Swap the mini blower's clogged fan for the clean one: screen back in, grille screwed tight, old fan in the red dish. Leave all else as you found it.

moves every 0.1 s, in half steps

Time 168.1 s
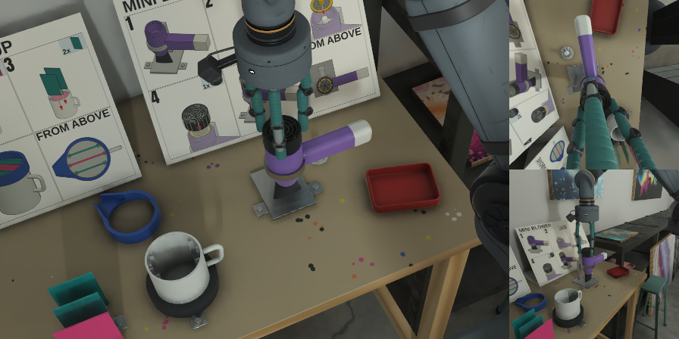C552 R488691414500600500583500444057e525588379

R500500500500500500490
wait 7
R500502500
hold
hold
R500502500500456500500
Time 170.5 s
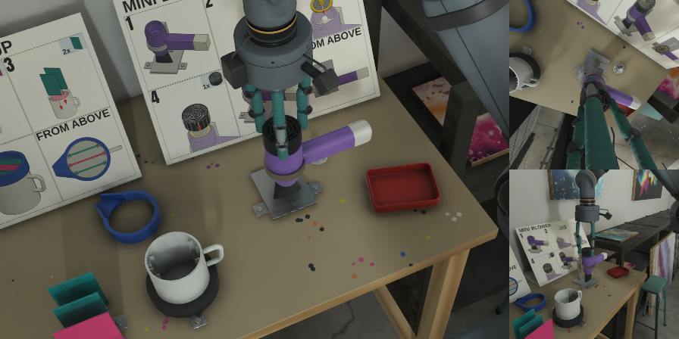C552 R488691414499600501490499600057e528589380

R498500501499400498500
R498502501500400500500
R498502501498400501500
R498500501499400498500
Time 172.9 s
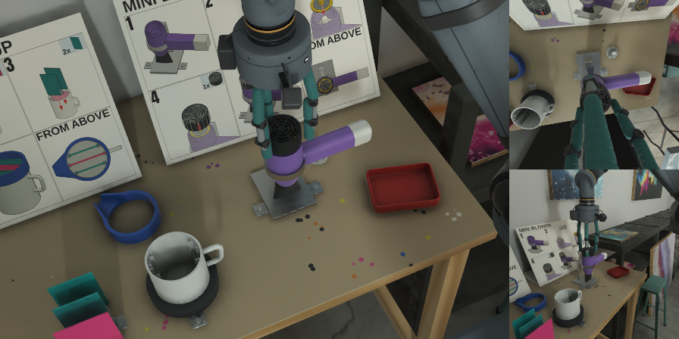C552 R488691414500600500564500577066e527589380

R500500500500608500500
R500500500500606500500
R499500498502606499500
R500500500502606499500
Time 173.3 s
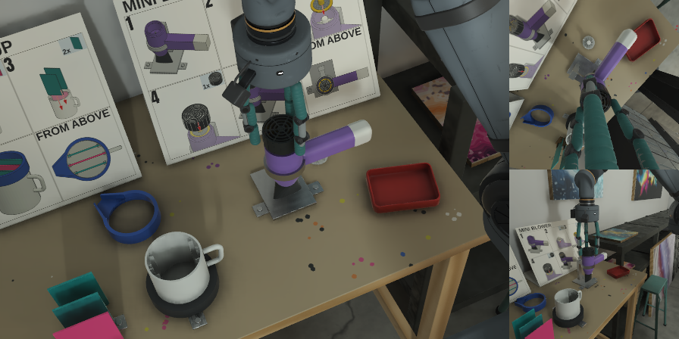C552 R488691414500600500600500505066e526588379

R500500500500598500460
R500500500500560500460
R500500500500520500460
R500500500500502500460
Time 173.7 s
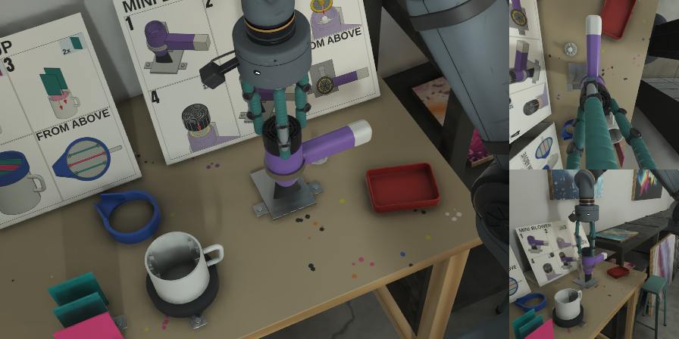C552 R488691414500600500591500458057e525588379

R500500500502500499490
R500500500502500499490
R500500500500500500490
hold
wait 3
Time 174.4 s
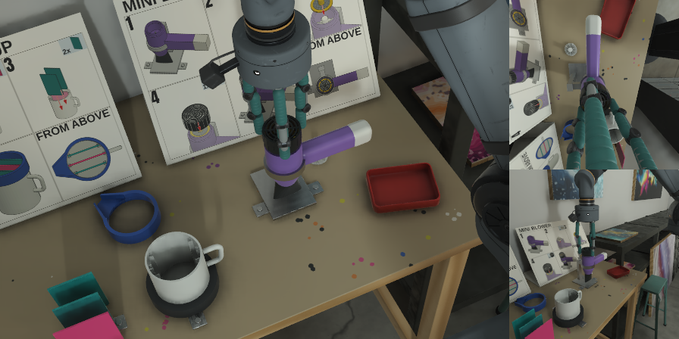C552 R488691414500600500591500458057e525588379

R500500500500458500500
R500500500500416500500
R500500500500402500500
R500500500500402500500
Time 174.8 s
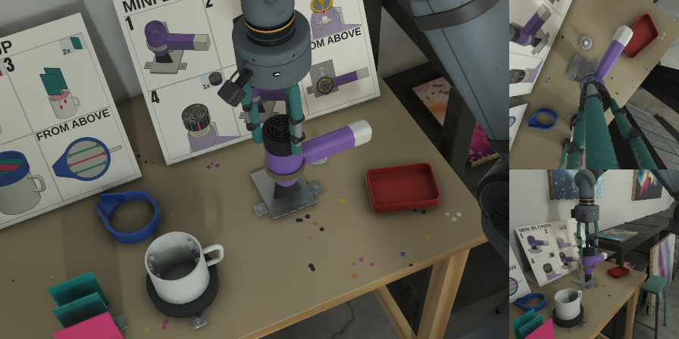C552 R488691414500600501599500517057e526588379

R500500500500402500500
R500500500498404501500
R500500500498402501500
R500500500500402500500
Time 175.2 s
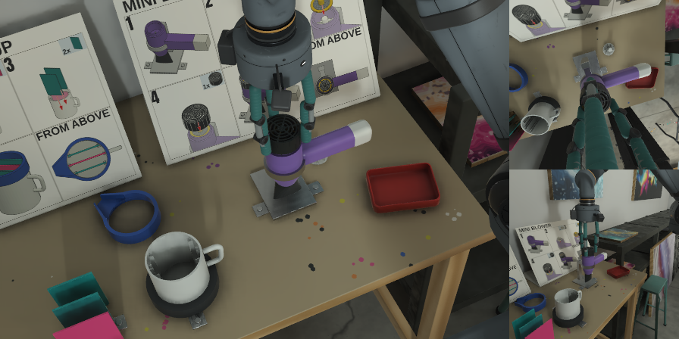C552 R488691414500600501560499580057e527588379

R500500500498402501500
R500500500498402501500
R500500500498402501500
R500500500498402501500
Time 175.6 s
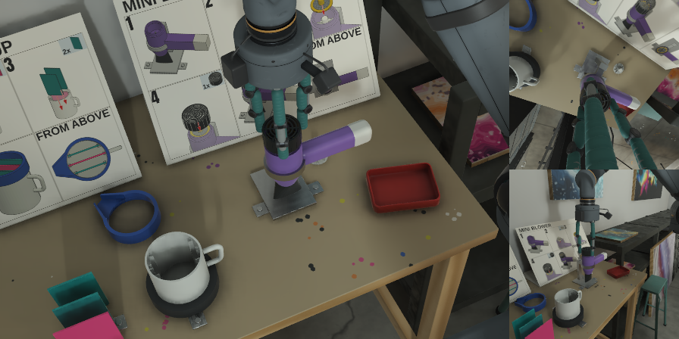C552 R488691414499600501489499599057e528589380

R500500500498404501500
R500500500497402499500
R500500500499402498500
R500500500499402498500
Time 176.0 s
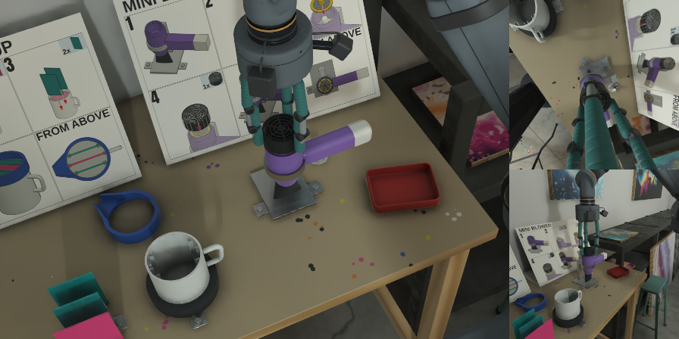C552 R488691414499600501424499565057e529590380

R500500500497402499500
R500500500499402498500
R500500500499402498500
R500500500499410498500
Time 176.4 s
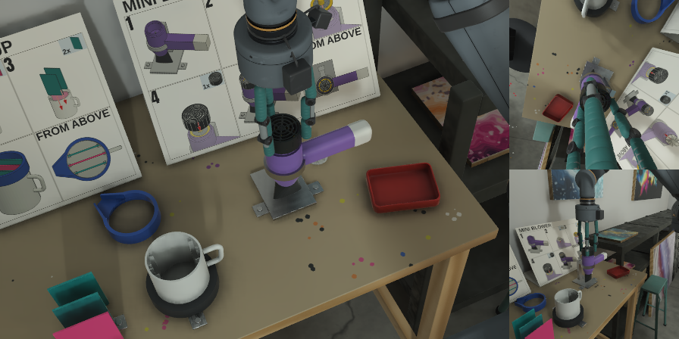C552 R488691414499600500400499496057e530590381

R500496500499444498500
R500494500500482500500
R500494500
hold
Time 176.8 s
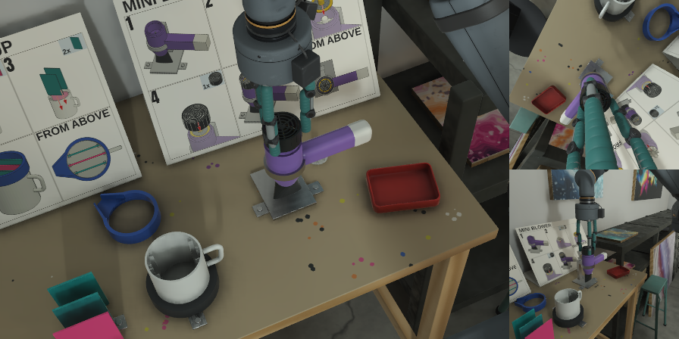C552 R488690414500600500402500480057e530590381

hold
hold
R500480500
R504460495500502500500
R523462471500516500500
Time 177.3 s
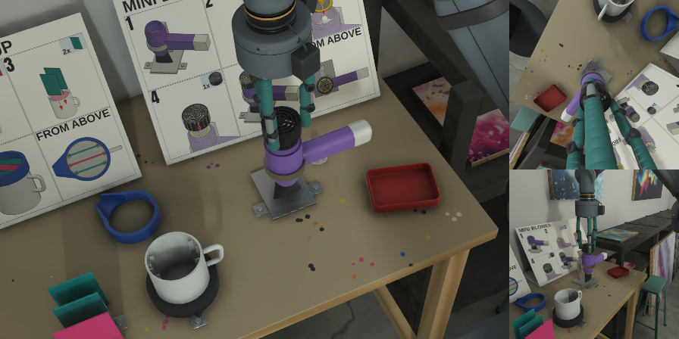C552 R489685414499600500402499481057e531588379

R545478445500530500500
R560496430499540498500
R563516428497548499500
R547552444497550499500
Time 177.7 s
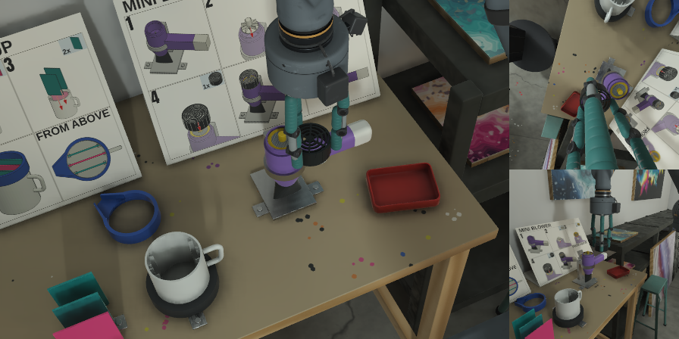C552 R499683402499600501400499505057e542581370

R529584466499550498500
R514600481499548498500e470530524
R510604485500546500500
R512602489499544503500
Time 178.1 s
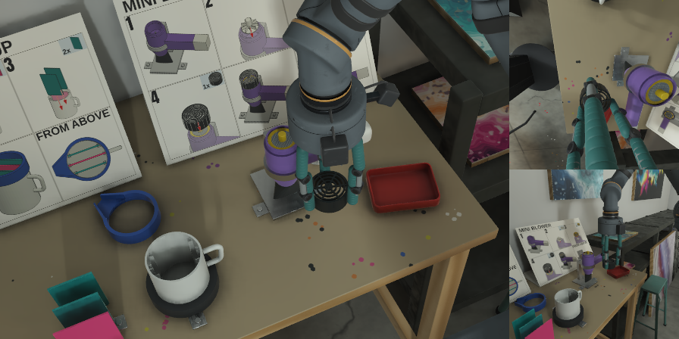C552 R504702394501600500409501542057e536586374

R509600491499544503500
R505594493500536500500
R504582495500524500500
R503558496501512502500
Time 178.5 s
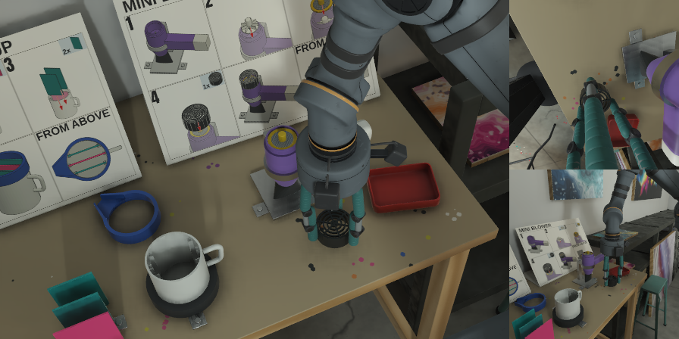C552 R506726392501600499427501568057e526598381

R502532499501502502513
R500512500
R500504500
hold
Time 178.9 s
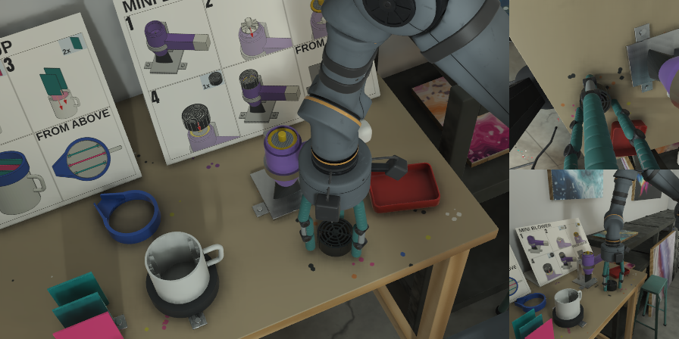C552 R507731392500600500427500569070e524601382

hold
hold
R498474501500502500500
R497444504500506500460
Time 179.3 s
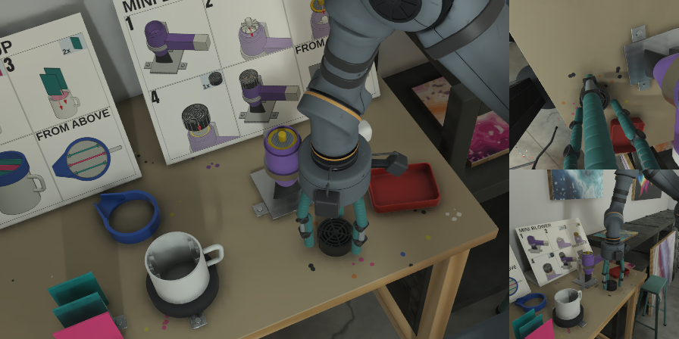C552 R506726392500600500428500570070e525599381

R497422504500518500460
R494410506500530500460
R491404509499538498461
R491402512499542498500
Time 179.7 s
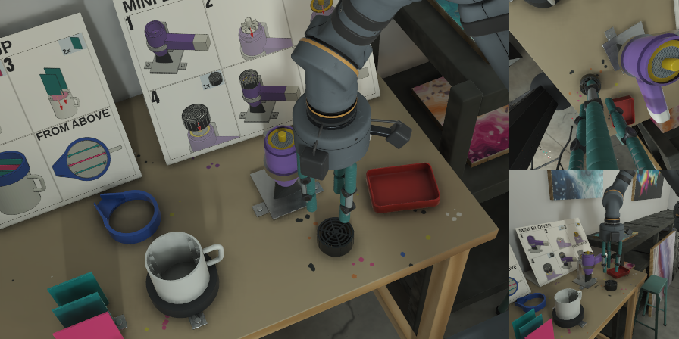C552 R505706394499600500447500585040e535587375

R490400510499546498500
R487402514499548498500
R474416528501550497500
R461434545501552497500
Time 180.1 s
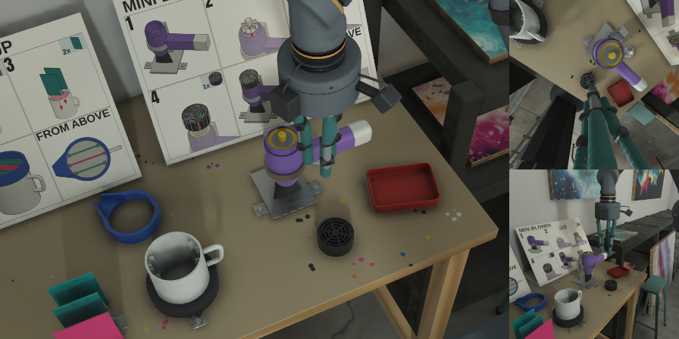C552 R501686399500600500481500598023e542581369

R448462563500550500500
R441488572500546500500
R449500560500536500500
R463502544502526499500
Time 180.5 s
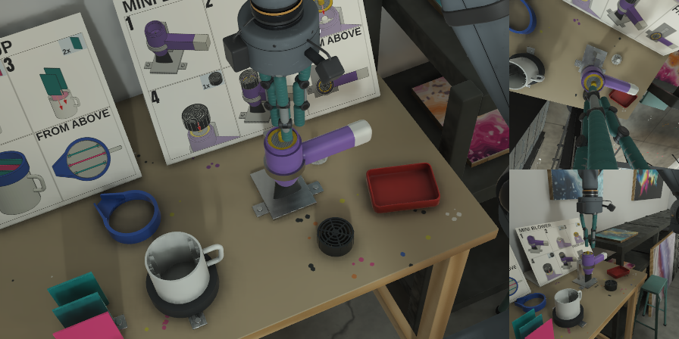C552 R490683412500600499512501599023e532585377

R480500522
R494500506501504502500
R500500500
hold
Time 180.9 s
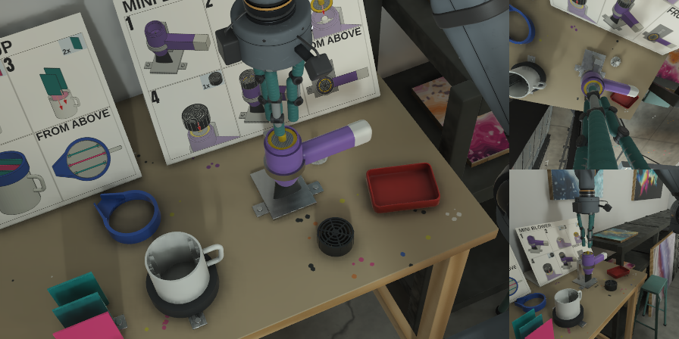C552 R489683414500600500515500599023e530587378

R500502500
R498516501
R500532500
R500536500
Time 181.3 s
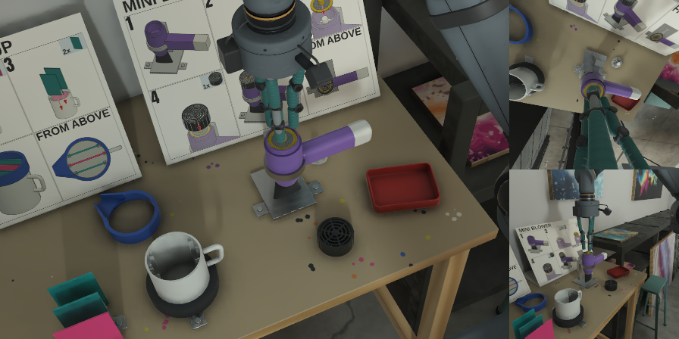C552 R488688414500600500515500599023e529588379

R498532501
R498518501
R501506502
hold
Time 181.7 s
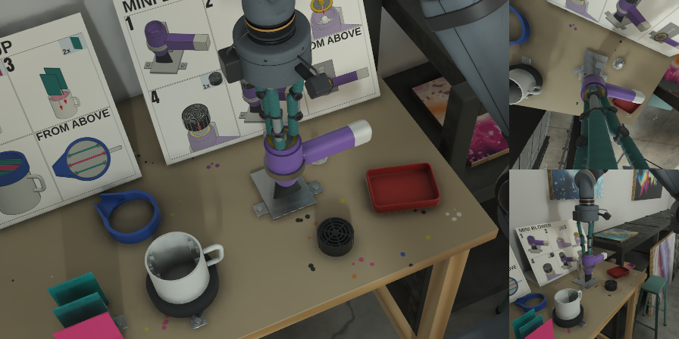C552 R488691414500600500515500599023e528590380

R502498499500500500477
hold
R500500500
hold
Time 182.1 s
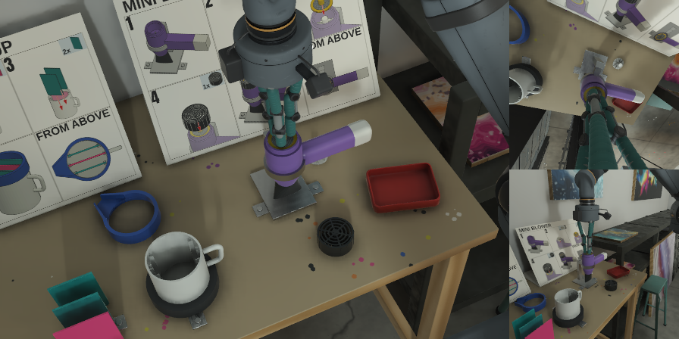C552 R488691414500600500515500599011e528589380

hold
hold
hold
hold
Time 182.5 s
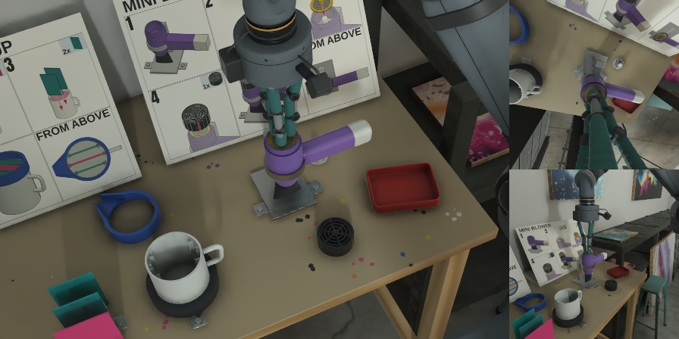C552 R488691414500600500515500599011e528589380

R498480497
R497464486500504500500
R495472455502516499500
R489492423502526499500
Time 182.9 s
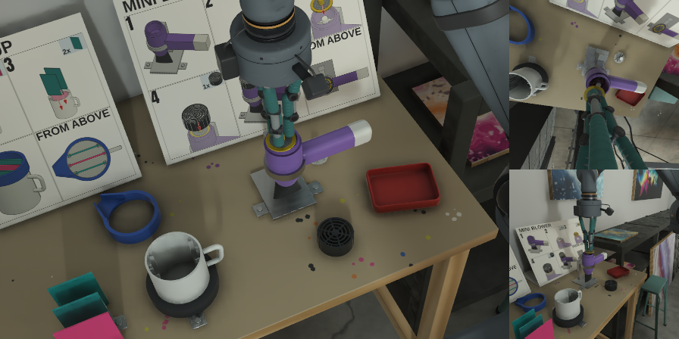C552 R488686407499600501523499597011e530586376

R486508409500532500500
R488524413497536499500
R493554438497536499500
R495580466500536500500
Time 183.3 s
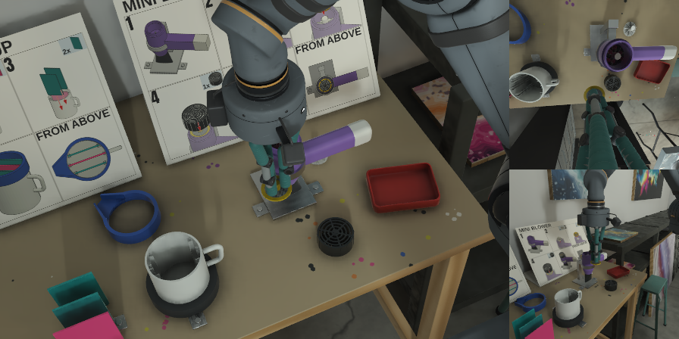C552 R485694391500600501548499587011e527584368

R496592481500534500500
R498594485499532503500
R498594485499532503500
R500592488501530502500
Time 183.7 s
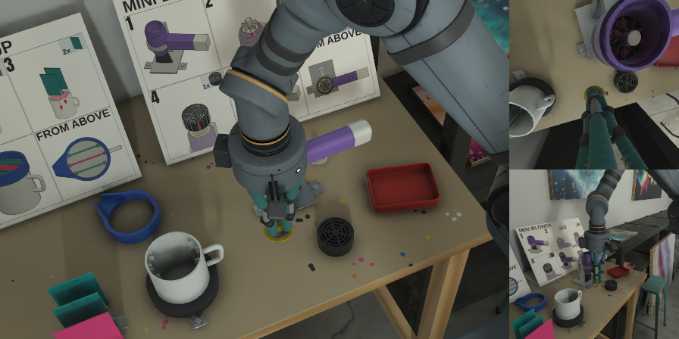C552 R485716387500600500569500573011e516592372

R500584491501522502500
R498570497501514502500e474548515
R500548500e484536511
R502526499500502500511
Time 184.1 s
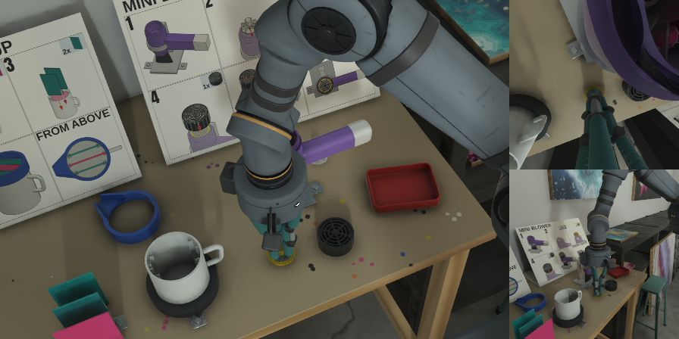C552 R485729387500600500575500566010e508602375

R500510500500500500500
R498504501
hold
hold
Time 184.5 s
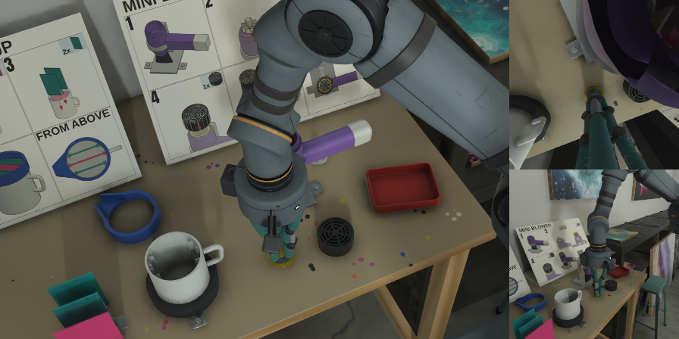C552 R485730386500600500575500566011e508603376

hold
hold
hold
hold
hold
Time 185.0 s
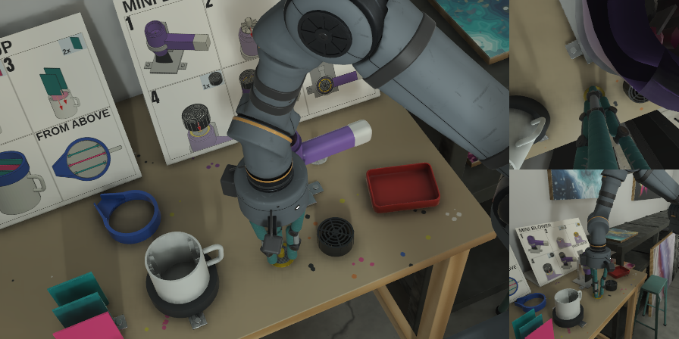C552 R485730387500600500575500566022e508603376

R499472503
R501440506499500503493
R504418516491500509500
R507408528482500517500
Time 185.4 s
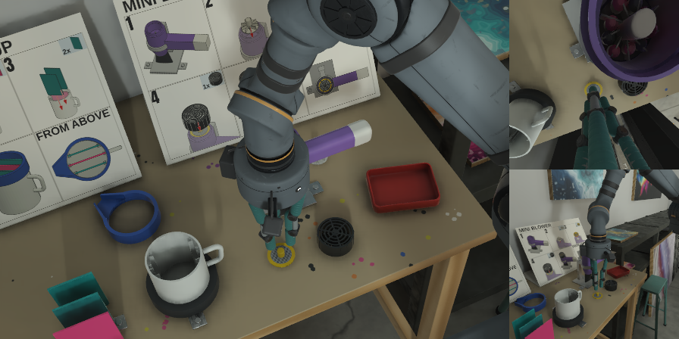C552 R485719388497600499575503566018e515596375

R506402536473500526500
R506402536468500534500
R504402537466500537500
R505408541465500540500
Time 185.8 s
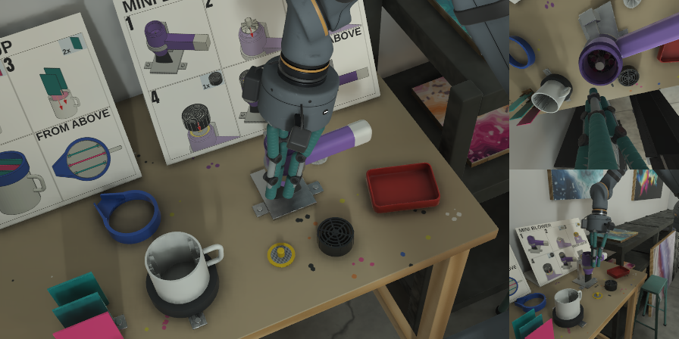C552 R486697396475594478571533562015e537589382

R504432557463500541500
R507458574463500541500
R506486572471500534500
R504504557480500525500
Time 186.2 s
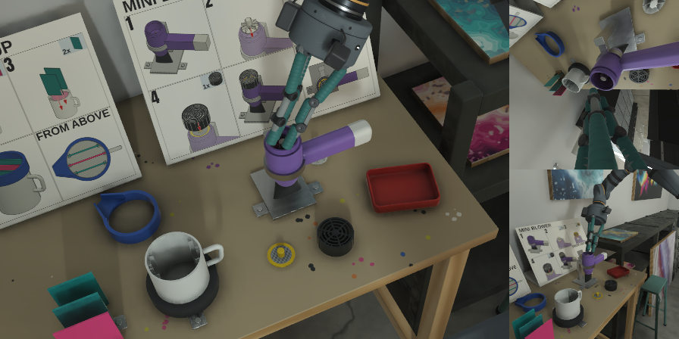C552 R488687410451576457557565550015e548598399

R501506527489500513500
R499504507
R500500500
hold
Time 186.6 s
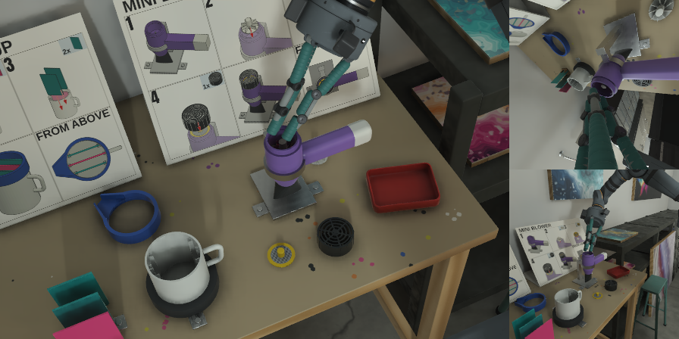C552 R488688414447571453553571547015e549604404

R500502500
R498508501500502500500
R500516500
R503518501
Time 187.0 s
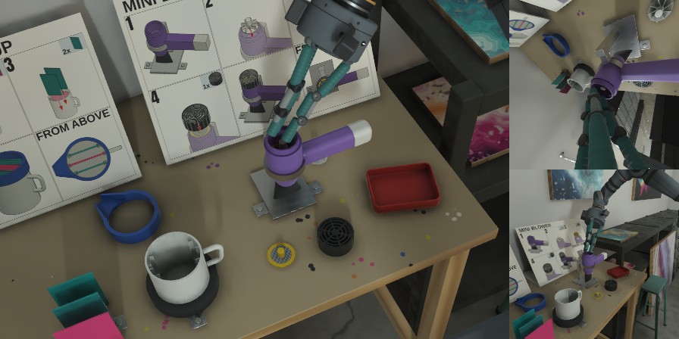C552 R488690414447571454553571547015e549604405

R501516502
R498514501
R500512500
R500512500
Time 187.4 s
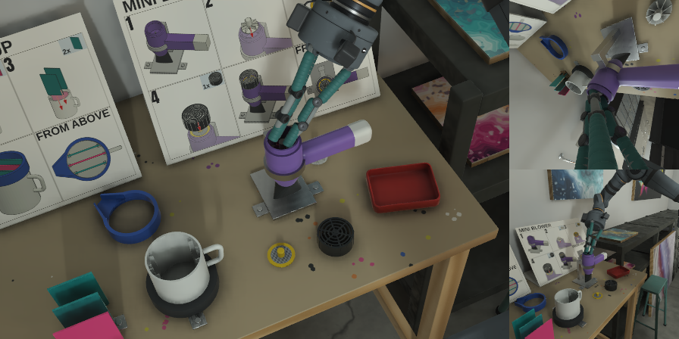C552 R489693414446571454553571546014e549606406

R499514498
hold
R499514498501500497497
hold
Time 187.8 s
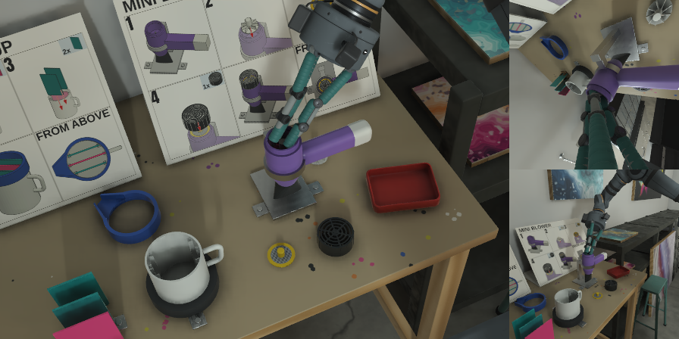C552 R489693414446570454553571546014e549606406

R497512499
R497508499
R499502498
R499496498
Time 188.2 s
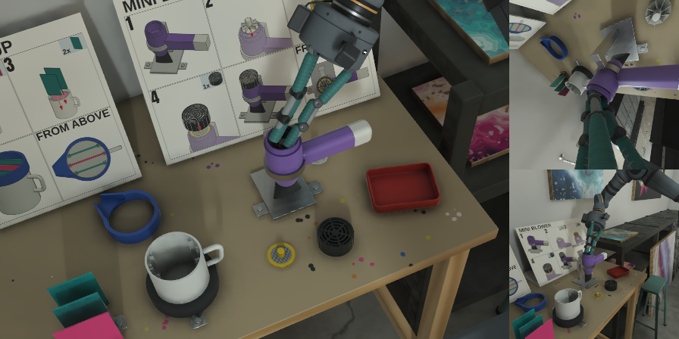C552 R489693414446571454554571546013e549606406

R499492498
hold
R500496500
hold
hold
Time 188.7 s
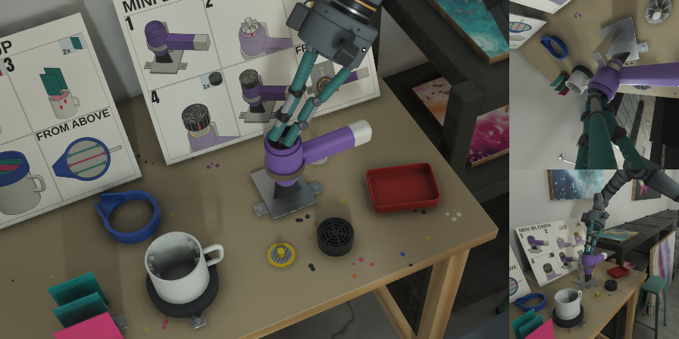C552 R488692414447571454554570546014e549605405

R500496500
R500492500
R500488500
R500486500
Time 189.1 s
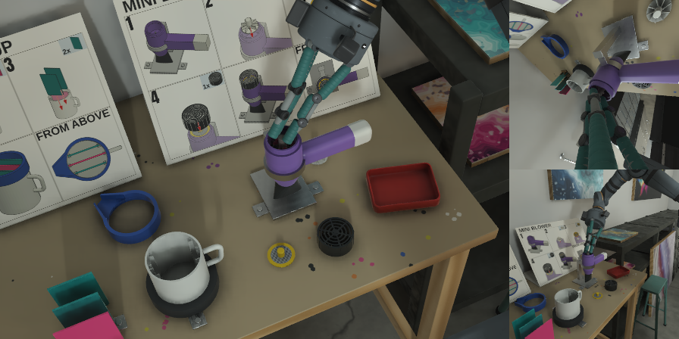C552 R488690414447571454554570546014e549604405

R500484500
R500480500
R500478500
R503478501
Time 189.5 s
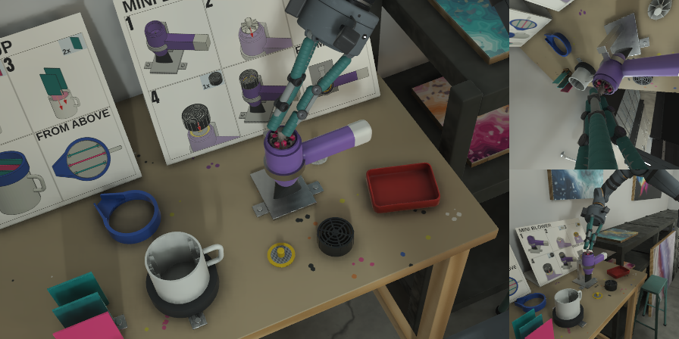C552 R488685414447571454554570547014e550602403

R514486501
R528496501
R525504500
R513508499500498500504
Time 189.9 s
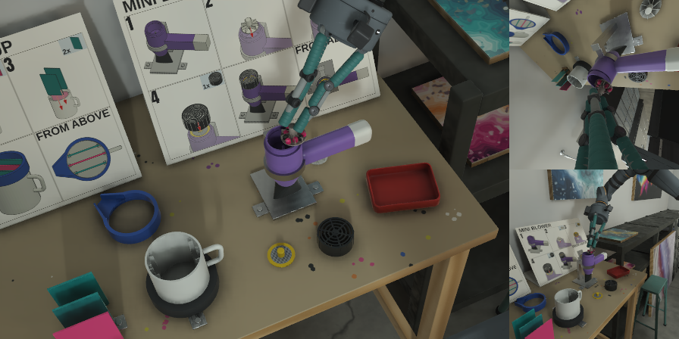C552 R493685414446571454554570547014e553601403

hold
R500504500500500500500
hold
hold
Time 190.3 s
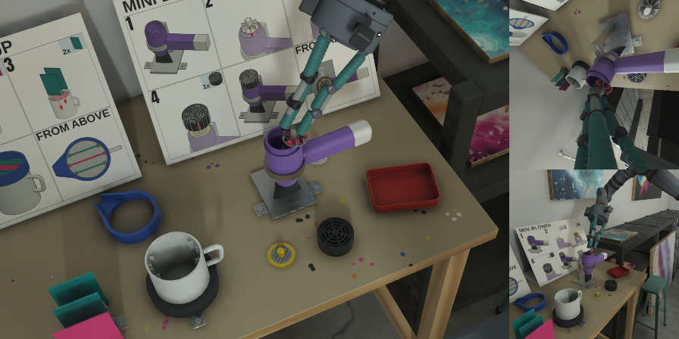C552 R493685414447571454553570547018e553601403

R500504500
R500510500500500500494
R500508500
hold
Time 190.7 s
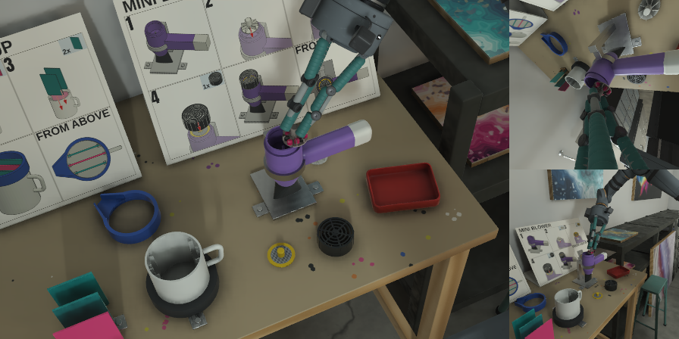C552 R493687414447571454553570547015e553602403

hold
R500500500
R503494501
R504488500500500500507
R504490500
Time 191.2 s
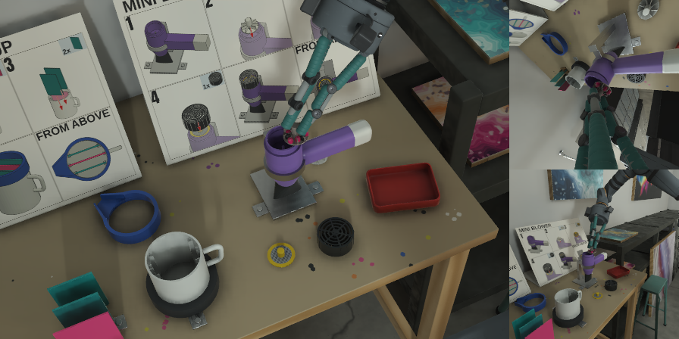C552 R494685414447571454554570547015e554601403

hold
hold
hold
hold
